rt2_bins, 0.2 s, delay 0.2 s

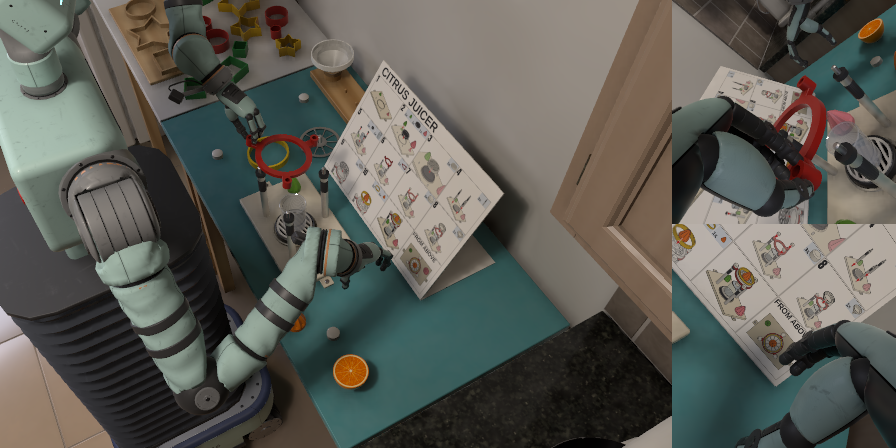R 393 -318 931, 1 0 -100, 99 10 1, 68, tips 13 -1 105, 18 79 105, 3 79 105. L 329 29 1022, 10 -17 -98, -48 85 -20, 8, tips 13 -25 104, 18 -49 106, 3 -42 105. Base. Camera 33 -878 1999, 28 52 -81, 88 -48 -1

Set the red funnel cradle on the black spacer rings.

0 128 128 128 128 128 128 39 128 128 128 128 128 128 128 128 128 127 122 123 127 127 128 254 128 128 128 128 128 128 128 128 128 128 128 128
